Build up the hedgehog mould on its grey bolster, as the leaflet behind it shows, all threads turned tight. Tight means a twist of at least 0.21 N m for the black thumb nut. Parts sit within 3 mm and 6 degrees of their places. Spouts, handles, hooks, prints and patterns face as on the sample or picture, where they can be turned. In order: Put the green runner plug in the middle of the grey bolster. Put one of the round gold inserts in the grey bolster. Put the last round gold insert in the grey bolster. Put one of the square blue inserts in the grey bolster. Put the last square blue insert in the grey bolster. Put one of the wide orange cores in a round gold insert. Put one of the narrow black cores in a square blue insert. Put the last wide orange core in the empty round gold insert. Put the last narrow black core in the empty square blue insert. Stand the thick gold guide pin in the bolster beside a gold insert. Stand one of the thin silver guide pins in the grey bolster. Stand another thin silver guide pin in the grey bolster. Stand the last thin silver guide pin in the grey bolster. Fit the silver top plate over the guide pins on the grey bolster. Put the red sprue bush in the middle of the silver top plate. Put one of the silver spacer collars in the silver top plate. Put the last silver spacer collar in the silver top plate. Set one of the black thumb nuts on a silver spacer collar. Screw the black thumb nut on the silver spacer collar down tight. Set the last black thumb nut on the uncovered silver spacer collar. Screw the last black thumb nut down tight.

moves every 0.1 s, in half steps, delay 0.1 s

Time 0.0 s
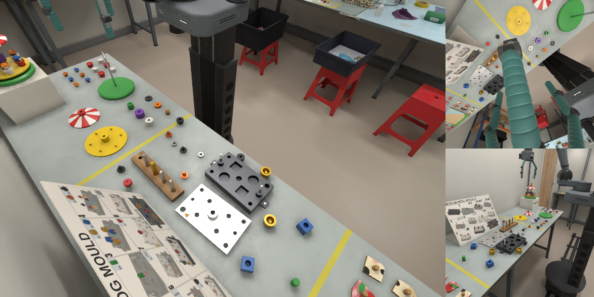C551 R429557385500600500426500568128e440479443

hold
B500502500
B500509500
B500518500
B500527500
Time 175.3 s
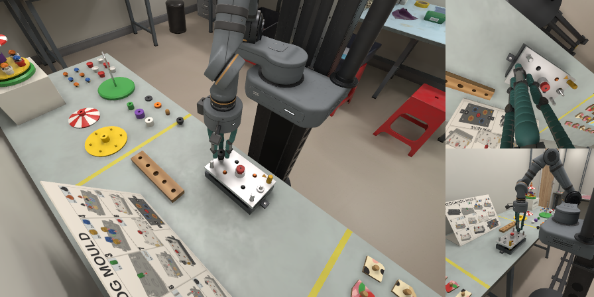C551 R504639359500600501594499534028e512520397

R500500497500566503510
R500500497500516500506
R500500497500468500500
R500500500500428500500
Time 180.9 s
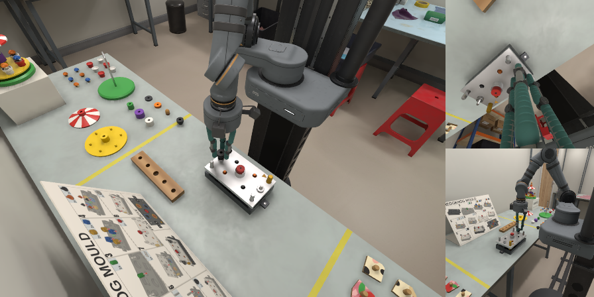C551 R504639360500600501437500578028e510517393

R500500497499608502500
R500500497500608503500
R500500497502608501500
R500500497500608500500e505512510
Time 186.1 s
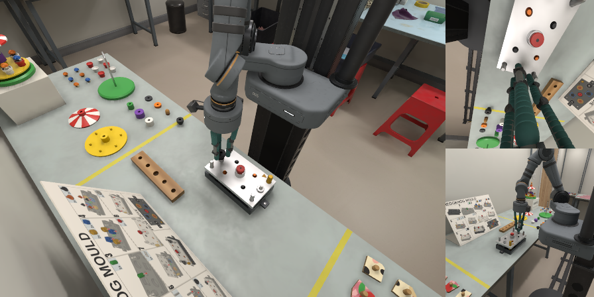C551 R504639360500600501526501403029e509515389

R500500497499608502500e505504507
R500500497500608500500
R500500497500610500500
R500500497499608502500
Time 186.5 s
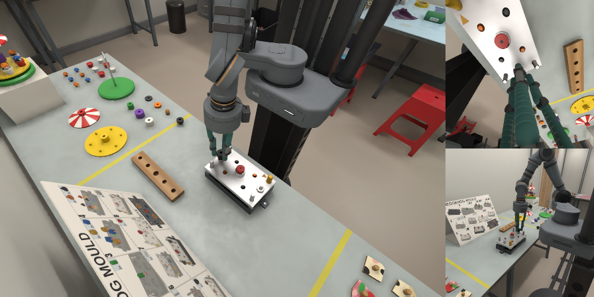C551 R504639359500600501438501421029e509515390

R500500497499608502500
R500500497500608500500e502506507
R500500497500608500500
R500500497500608500500
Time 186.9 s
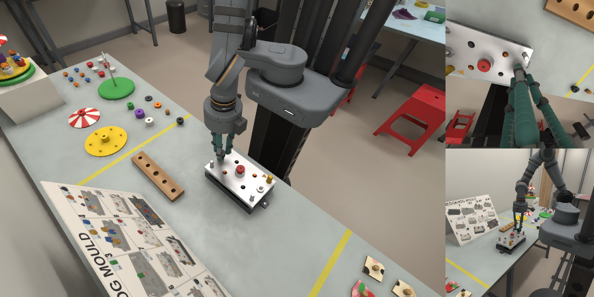C551 R504639359500600501401500490029e510516391

R500500497500610500500
R500500497499608502500
R500500497499608502500e505508507
R500500497500610500500
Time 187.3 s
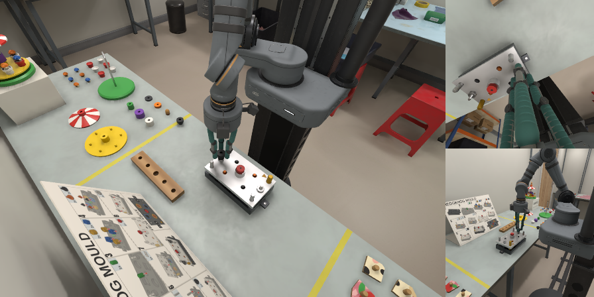C551 R504639359500600501424500565029e510517392

R500500497500610500500
R500500497500608500500
R500500497500608500500e505508510
R500500497500606503500
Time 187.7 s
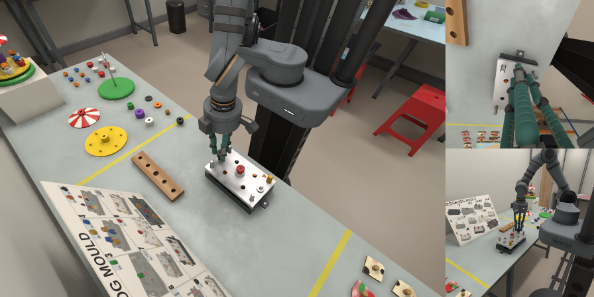C551 R504639359500600501496499600029e511518393

R500500497499608502500
R500500497499608502500
R500500497500608500500
R500500497499608502500
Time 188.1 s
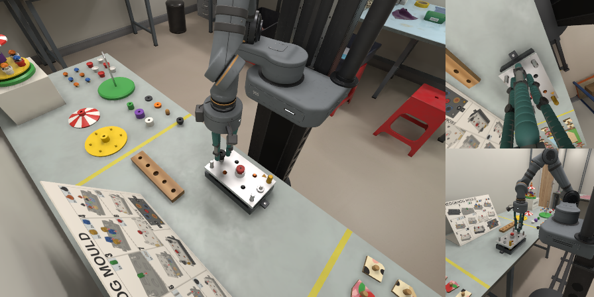C551 R504639360500600501569499572029e511519395

R500500497499610502500
R500500497500606500500e506512511
R500500497500590500500
R500500497500566500510
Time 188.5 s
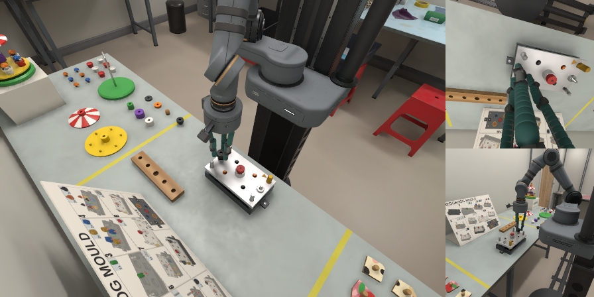C551 R504639360500600501600500505029e513521397

R500500497500518500505
R500500497500468500500
R502500501500426500500
R502500501500402500500
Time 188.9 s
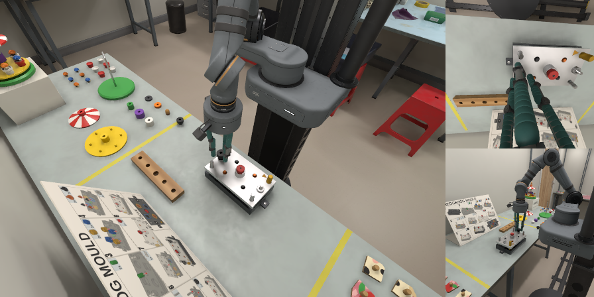C551 R505639359500600501598500520034e512521396

R500502500500394500500
R500502500500390500500
R500500500500390500500
R500498500500390500500
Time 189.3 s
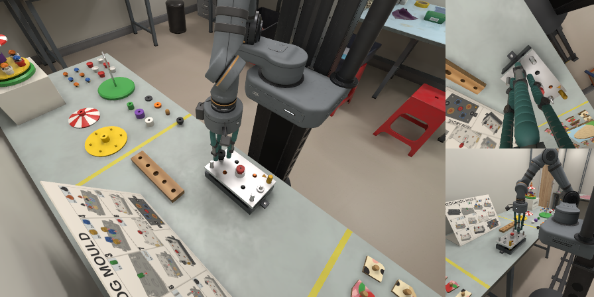C551 R505640359500600500552500585034e511519394

R499500502500392500500
R499500502500392500500e497498495
R500500500500390500500
R500500500500390500500
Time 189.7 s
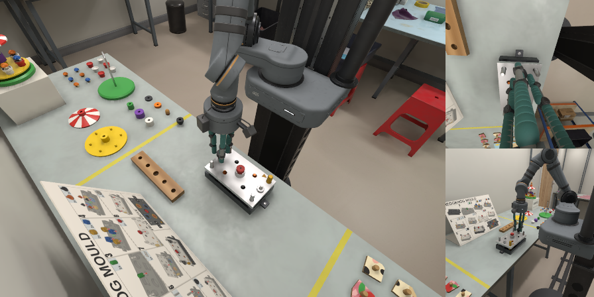C551 R504639359500600500473500596034e511518393

R500500500500390500500
R500500500503392500500
R500500500502390501500
R500500500500390500500e500500500
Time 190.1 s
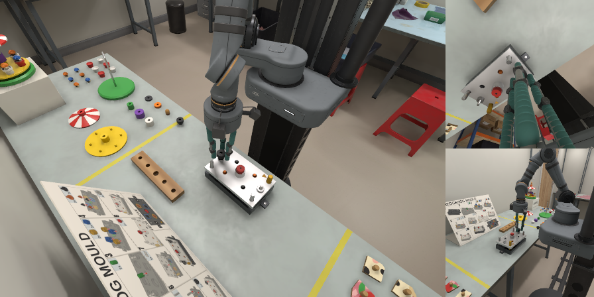C551 R504640359500600501411499546034e510516391

R500500500500392500500
R500500500501392498500
R501500498501390498500
R500502500500390500500
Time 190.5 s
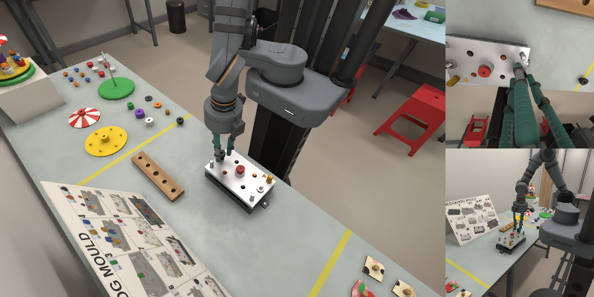C551 R505640359500600501406500466034e510516390

R500500500500390500500
R500500500500390500500
R500500500500392500500
R499500502500392500500
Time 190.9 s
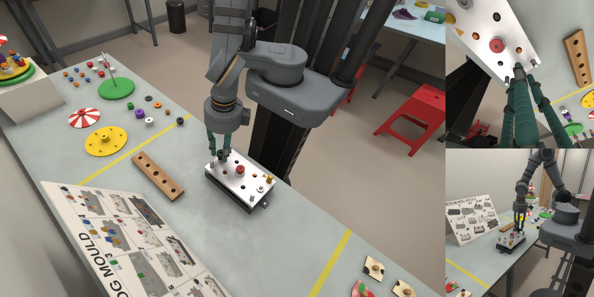C551 R505640359500600500451500413034e509515389

R500500500500390500500
R500500500502390501500
R500500500502390501500e504502498
R500500500500396500486
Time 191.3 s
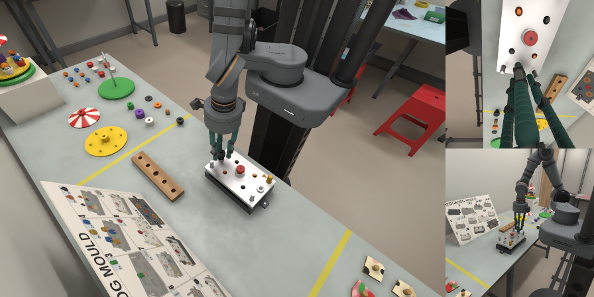C551 R504640359500600501531501405034e509514388

R500500500500414500500
R500500500500440500500
R500500497500468500500
hold
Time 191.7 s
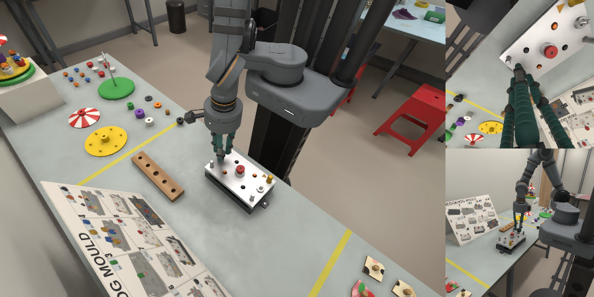C551 R504640359500600501578501437029e509514388

hold
hold
hold
R500500497500528500500
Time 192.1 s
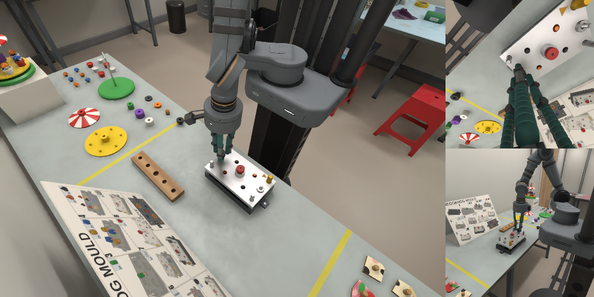C551 R504640359500600501578501438028e509514388

R500500497500558500500
R500500497500586500500
R500500497500604500500
R500500497499610502500
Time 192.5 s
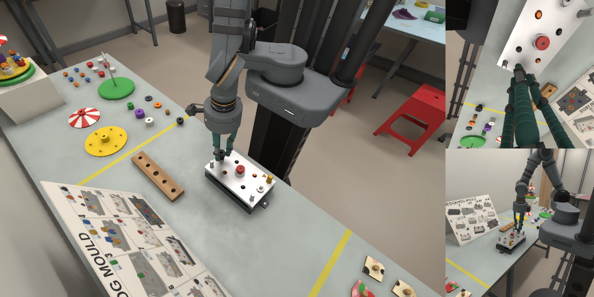C551 R504640359500600501532501405028e509515388

R500500497499612502500e503504508
R500500497499614502500
R500500497499614502500
R500500497499612502500
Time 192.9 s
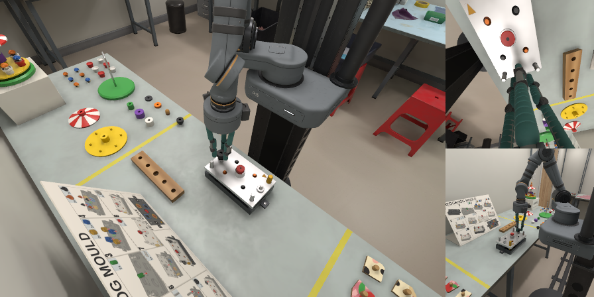C551 R504640360500600501450501413028e509515389

R500500497499612502500
R500500497500610500500e504508511
R500500497500610500500
R500500497500612503500
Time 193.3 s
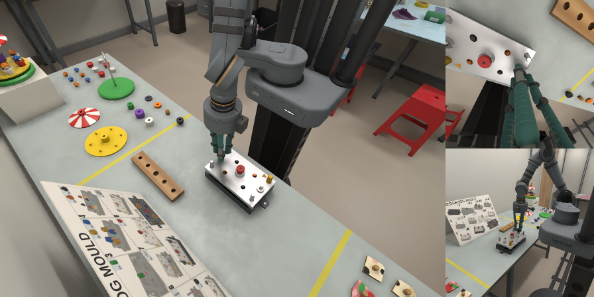C551 R504640360500600501403501478028e509516390

R500500497500614503500
R500500497499612502500
R500500497499610502500
R500500497499610502500
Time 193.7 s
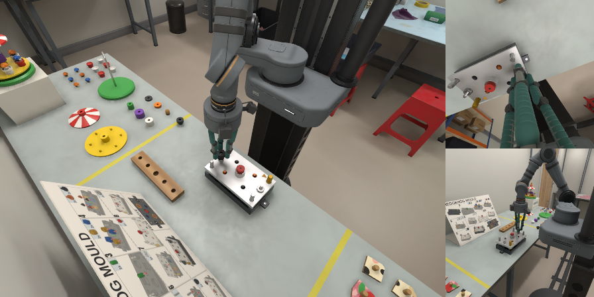C551 R504640360500600501418500558028e510517391

R500500497499610502500
R500500497499610502500
R500500497499606502500
R500500497499586502500e505506510
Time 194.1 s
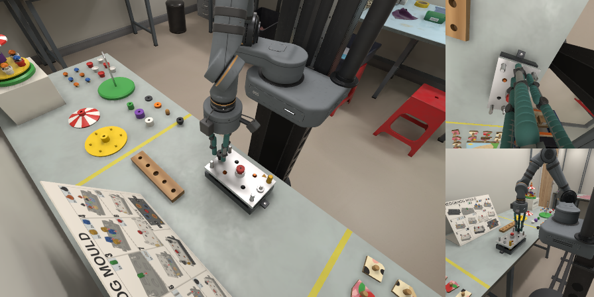C551 R504640360501600501487499599028e510518393

R500500497500562503500
R500500497500550503500
R500500497500548500500
R500500497500548500500
